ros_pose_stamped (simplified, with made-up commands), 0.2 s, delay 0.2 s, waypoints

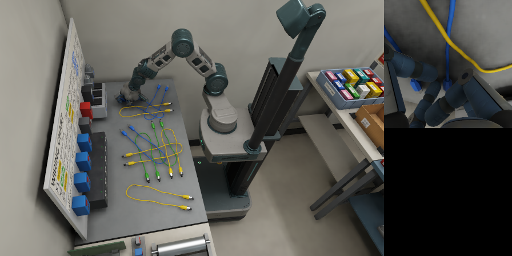R 569 -253 830, 36 -23 -91, 92 24 30, 42, tips 0 -31 128, -24 0 98, 0 30 157, -31 0 158. Base. Camera 414 835 1916, -15 -62 -77, -99 12 10
pose: {position: {x: 0.5690, y: -0.2527, z: 0.8303}, orientation: {x: 0.616, y: 0.757, z: 0.022, w: 0.216}}
gripper: {position: 0.0422}
thumb: {thumb_x: 0.0000, thumb_y: -0.0312, thumb_z: 0.1279}
index: {index_x: -0.0235, index_y: 0.0000, index_z: 0.0982}
middle: {middle_x: 0.0000, middle_y: 0.0300, middle_z: 0.1572}
ring: {ring_x: -0.0308, ring_y: 0.0000, ring_z: 0.1576}
base: {forward: 0.0000, left: 0.0000, turn_left: 0.000}

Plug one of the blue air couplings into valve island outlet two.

pose: {position: {x: 0.5688, y: -0.2528, z: 0.8304}, orientation: {x: 0.616, y: 0.757, z: 0.023, w: 0.217}}
gripper: {position: 0.0366}
thumb: {thumb_x: 0.0000, thumb_y: -0.0313, thumb_z: 0.1280}
index: {index_x: -0.0234, index_y: 0.0000, index_z: 0.0984}
middle: {middle_x: 0.0000, middle_y: 0.0230, middle_z: 0.1567}
ring: {ring_x: -0.0243, ring_y: 0.0000, ring_z: 0.1576}
base: {forward: 0.0001, left: 0.0000, turn_left: 0.000}
